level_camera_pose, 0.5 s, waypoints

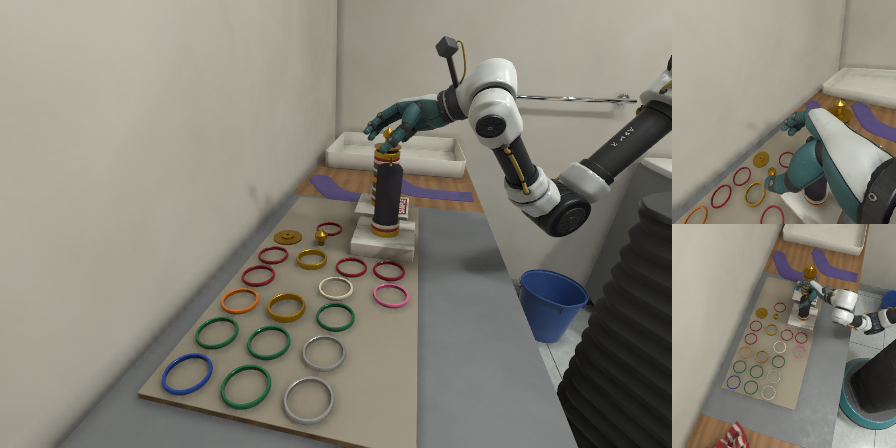R 88 158 694, -74 67 -9, -21 -10 97, 77, tips 15 1 124, 24 92 125, 6 93 126, -10 41 66, -21 39 59. Base. Camera 438, 1 45 89, 100 -2 0
R522539423426567491479490597077t500500500i500500500m500500500r500500500l500500500 B500500500

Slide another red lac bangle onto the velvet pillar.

R522540424426567492480490597076t500501500 B578635397
